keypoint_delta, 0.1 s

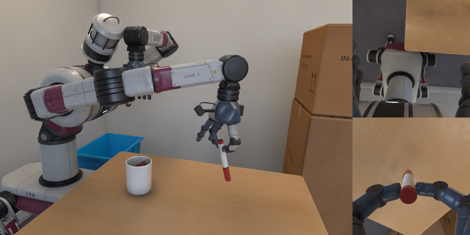R 137 277 684, -6 100 -3, -42 0 91, 13, tips 0 -19 129, 23 93 137, 0 11 131, -23 92 138. L -149 189 970, 0 100 0, -26 0 -96, 126, tips 0 76 145, 23 -74 147, 0 -74 147, -23 -74 147. Camera 428, 1 26 97, 100 -2 0

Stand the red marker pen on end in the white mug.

R483484503480500512499499491t500503499i500500500m500496498r500498501 L500500500
